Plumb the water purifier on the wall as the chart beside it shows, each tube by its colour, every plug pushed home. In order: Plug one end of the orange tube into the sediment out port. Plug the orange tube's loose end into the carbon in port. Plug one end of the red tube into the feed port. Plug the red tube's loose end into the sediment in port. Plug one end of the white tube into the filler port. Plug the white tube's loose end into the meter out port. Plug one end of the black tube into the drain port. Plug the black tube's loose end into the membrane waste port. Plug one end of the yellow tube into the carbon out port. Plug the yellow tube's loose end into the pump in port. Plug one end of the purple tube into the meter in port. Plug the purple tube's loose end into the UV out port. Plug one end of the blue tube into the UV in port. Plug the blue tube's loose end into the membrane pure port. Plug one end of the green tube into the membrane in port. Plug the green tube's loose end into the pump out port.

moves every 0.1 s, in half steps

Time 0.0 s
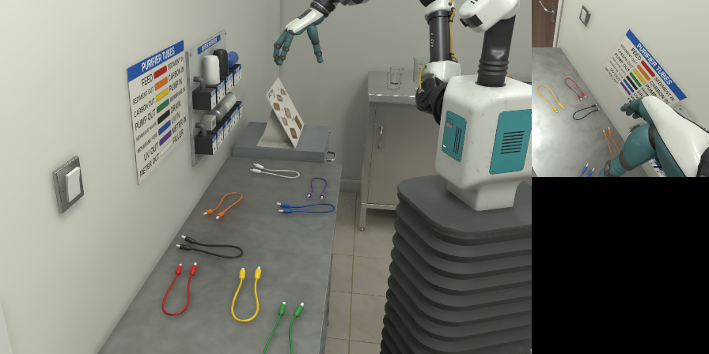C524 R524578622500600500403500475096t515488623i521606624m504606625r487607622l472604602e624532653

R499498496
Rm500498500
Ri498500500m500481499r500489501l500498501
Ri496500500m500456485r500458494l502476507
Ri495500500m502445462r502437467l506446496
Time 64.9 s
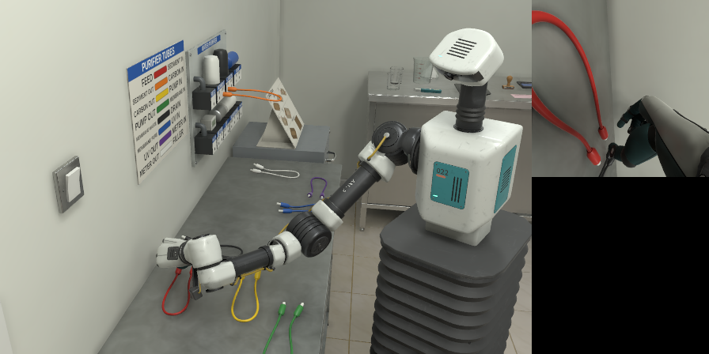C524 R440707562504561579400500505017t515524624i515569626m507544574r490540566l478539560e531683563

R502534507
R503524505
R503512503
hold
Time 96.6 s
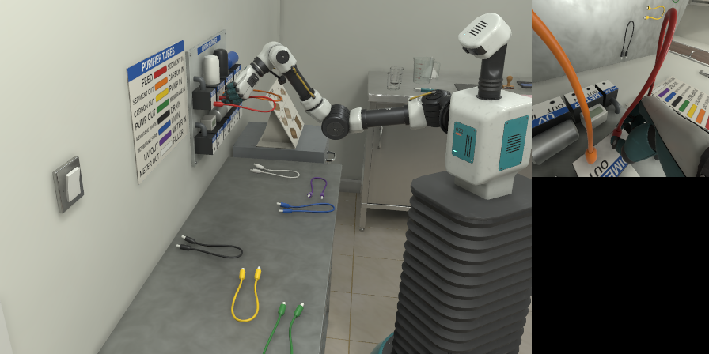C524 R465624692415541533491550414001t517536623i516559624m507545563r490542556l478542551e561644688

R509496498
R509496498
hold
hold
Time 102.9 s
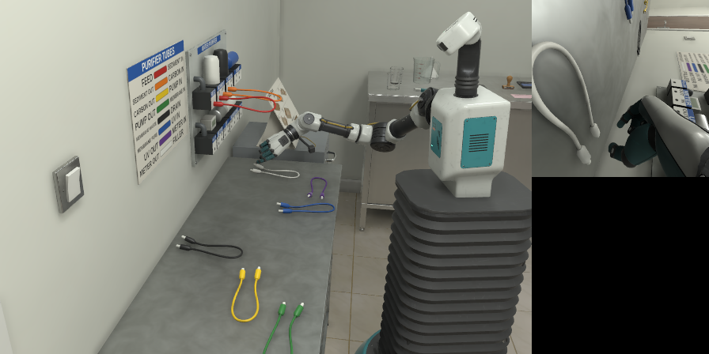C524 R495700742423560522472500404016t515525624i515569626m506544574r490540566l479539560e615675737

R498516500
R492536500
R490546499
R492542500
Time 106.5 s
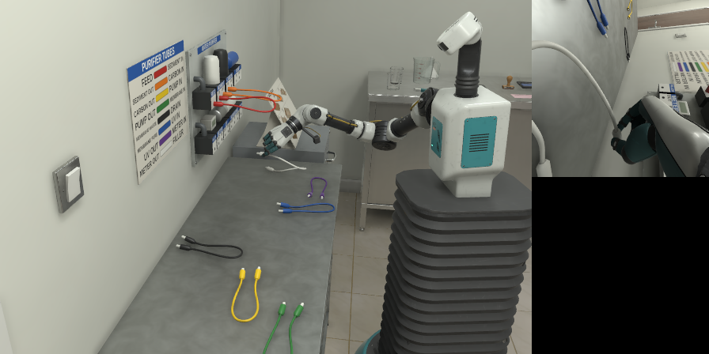C524 R498689728428567518471494404002t515534623i516558624m506545563r490542556l478541551e615675737

R451428391499482527500
R452420397500482531500
R456414398502484532500
R463414396502484532500
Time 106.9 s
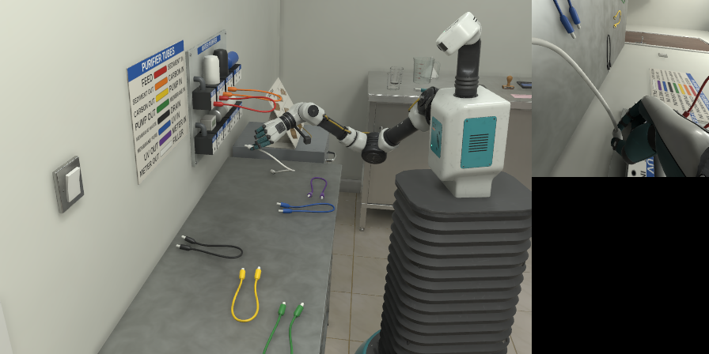C524 R488673705414551508485490402002t515534623i516558624m506545563r490542556l478541551e603682723

R472422392503484530500
R490454386503486521500
R509492383501488513500
R533548411497494497500
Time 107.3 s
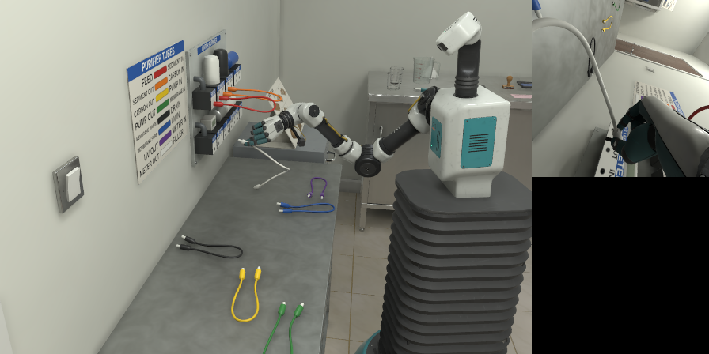C524 R485663682407537500496490401002t515534623i516558624m506545563r490542556l478541551e595688705

R549590446496500484500
R560614476494504474500
R566616490493506471500
R576608501487508470500
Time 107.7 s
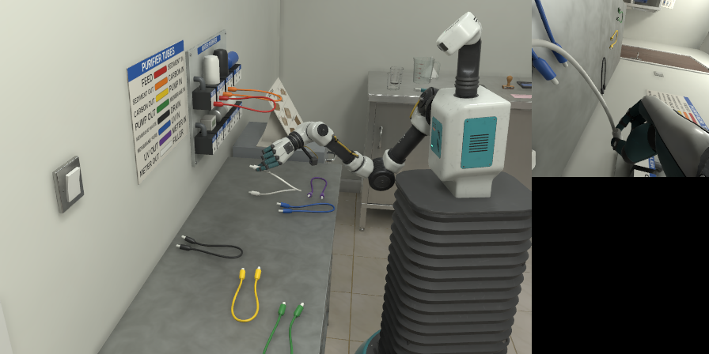C524 R497685675414550500492487401002t515534623i516558624m506545563r490542556l478541551e608698699

R579584508479510470500
R557512519464508480500
R527434525452506492500
R500382525452504500500
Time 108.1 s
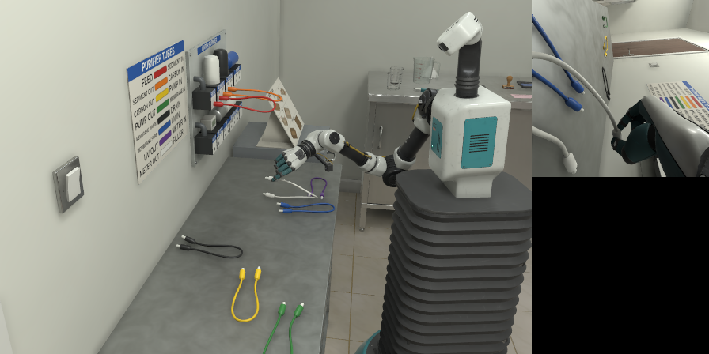C524 R508690679422561491484466407002t515534623i516558624m506545563r490542556l478541551e621697713

R487366519455502505500
R479358517457500508500
R468366519457500506500
R438406515464502505500
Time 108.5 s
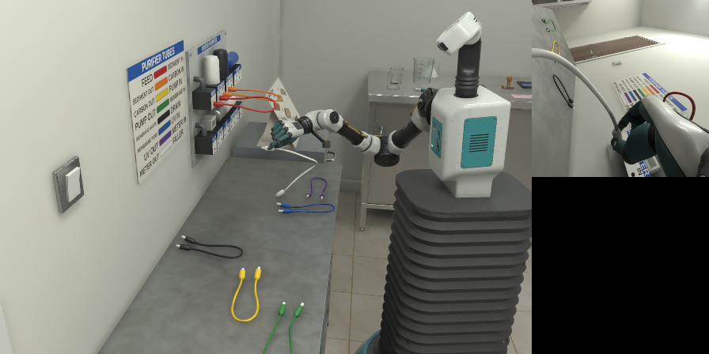C524 R504663682420554474484439423002t515534623i516558624m506545563r490542556l478541551e615684728

R411452502472502505500
R397502474485500502500
R399530452496496501500
R408534448500496498500
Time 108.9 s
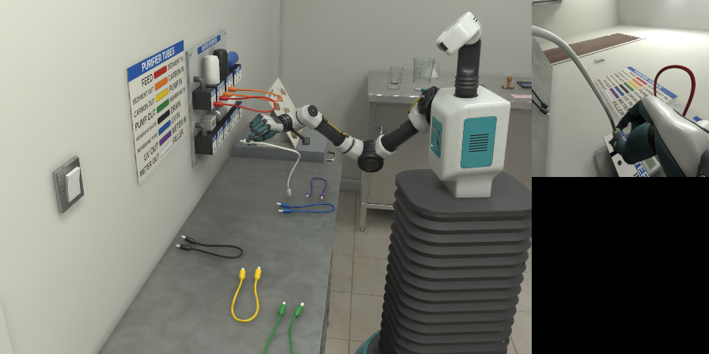C524 R484660678420549466485428432002t515534623i516558624m506545563r490542556l478541551e597686712

R422520459502496499500
R438506474
R454500484502498500500t507534483r499501500
R477496492
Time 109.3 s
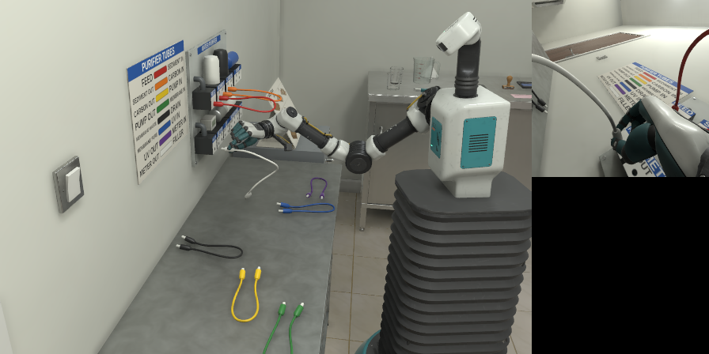C524 R470663672421550464486429431002t515534623i516558624m506545563r490543556l478541551e585681701

R493496496
hold
hold
hold
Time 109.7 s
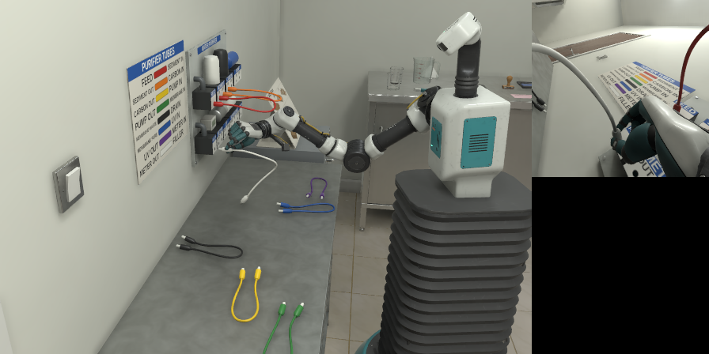C524 R469663672421550464487429431002t515534623i516558624m506545563r490543556l478541551e584680700

hold
hold
hold
hold
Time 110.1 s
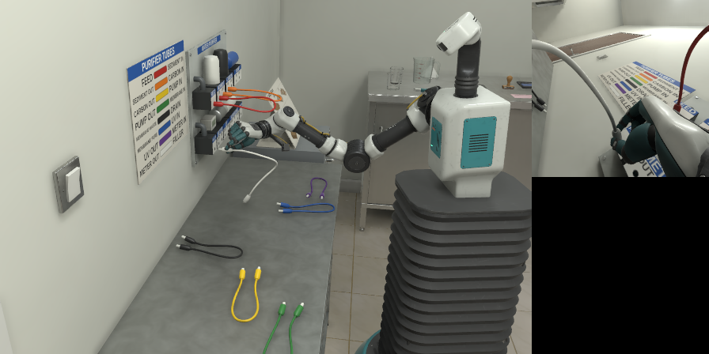C524 R469663672421550464487429431002t516534623i516558624m506545563r490543556l478541551e584680700

hold
hold
hold
hold
hold
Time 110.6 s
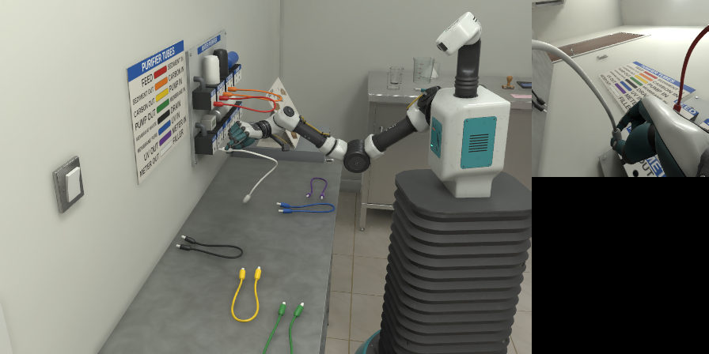C524 R469663672421550464487429431002t516534623i516558624m506545563r490543556l478541551e584680700

hold
R497494497
R490492498
R486492498
R487494501
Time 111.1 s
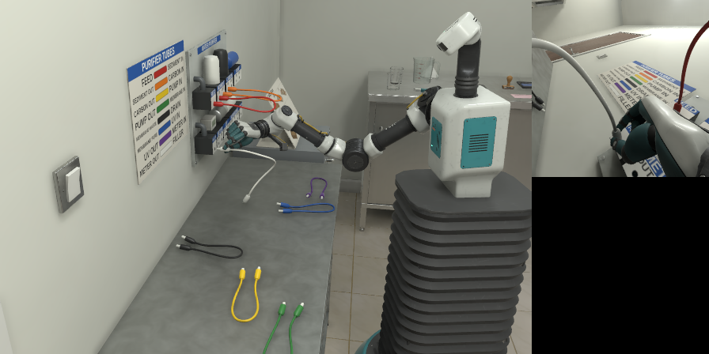C524 R467663672421550464487429431002t516534623i516558624m506545563r490543556l478541551e582678699

R492494500
R494496499
R494498499501500502500
R496498501501500504500
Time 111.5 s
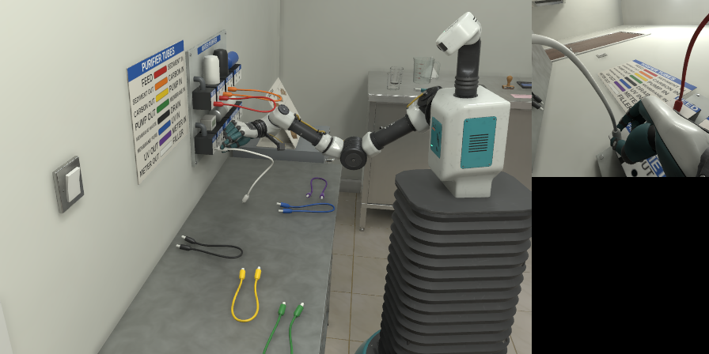C524 R465663672421549464487429431002t516534623i516558624m506545563r490543556l478541551e580676699

R496498501500498506500
R496498501501498504500
R496498501
hold
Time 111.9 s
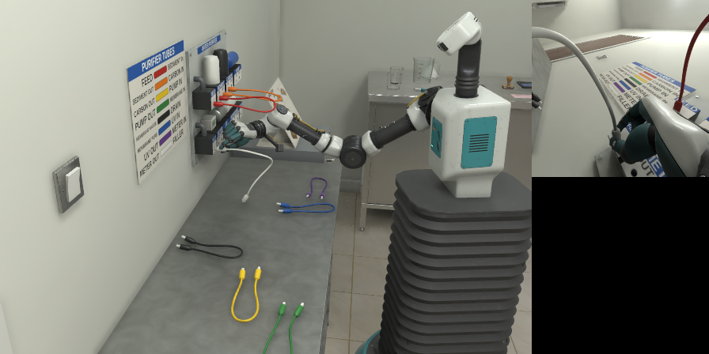C524 R464663673420547463490429430002t517534623i516558624m506545563r490543556l478541551e580675699

hold
R494500500
R489500501
R489500501
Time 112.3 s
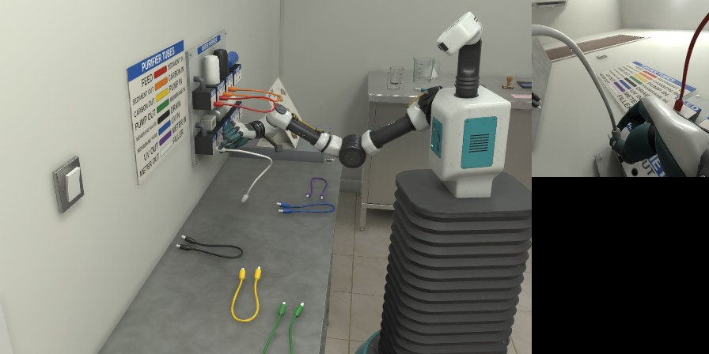C524 R463663673420547463490429430002t517534623i516558624m506545563r490543556l478541551e579675699

R489498503
R487500503
R485500502t502534483
R484502504
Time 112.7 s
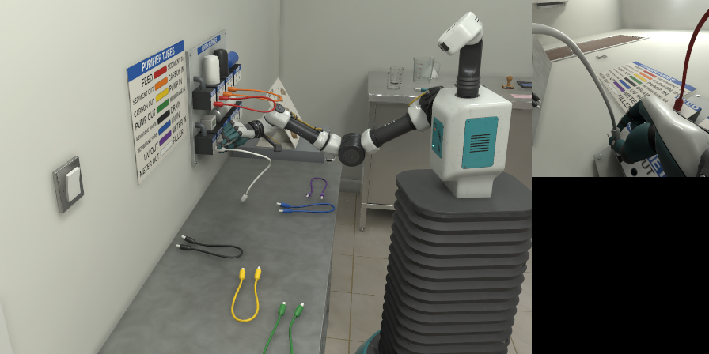C524 R462663673420547463490429430002t519534623i517558624m506545563r490543556l478541551e578673699

R483502504
hold
R491502502502502500500
R496500501
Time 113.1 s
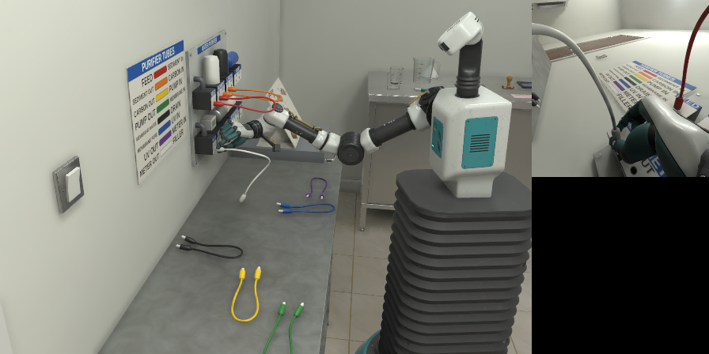C524 R461663673420547463491429430002t518534623i517558624m506545563r490543556l478541551e577672699

R502500499
R507500498
R509498498
R509498498
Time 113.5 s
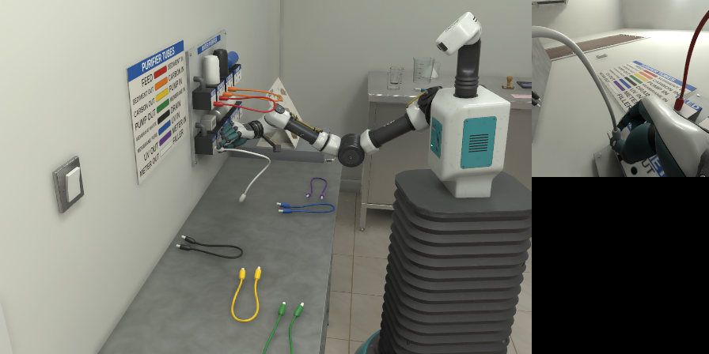C524 R462663673419547464490429430002t517534623i516558624m506545563r490543556l478541551e578674699

R507498498500500500500
hold
hold
R502496499t504526489i505475488
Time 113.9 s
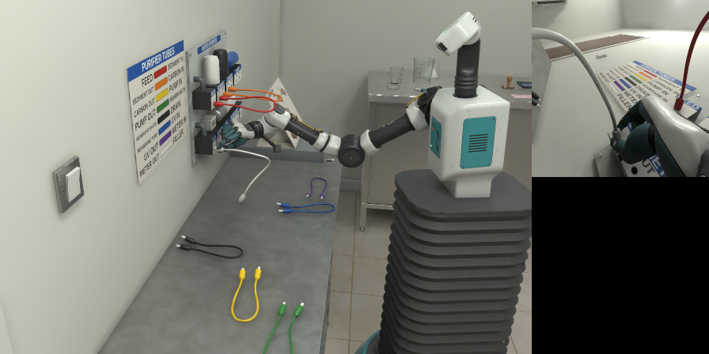C524 R462663673419547464490429430002t516534623i516558624m506545563r490543556l478541551e578674699

R498496500t501510497i501491497
Rt500499500i500501500
Rt500497500i500503500
Rt500496500i500505500
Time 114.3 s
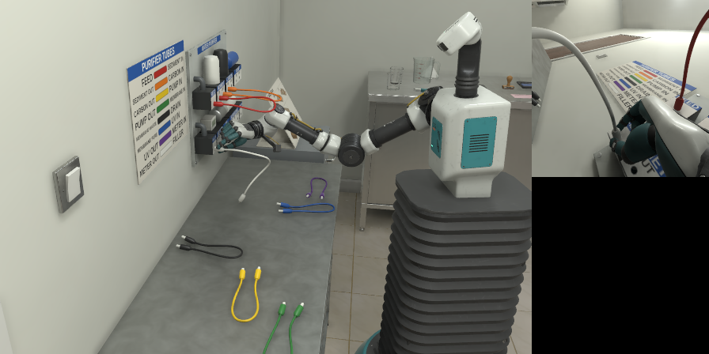C524 R462663673420547464490429430006t516532623i516561624m506545563r490543556l478541551e578674699

R504494499t499492500i500508500m500498503r500498503l500500503
R524488504t499494501i499509501m500499507r500499503l500499503
R547482510i499504501m500499509r500498506l501498506
R567482505r500500504l500499504
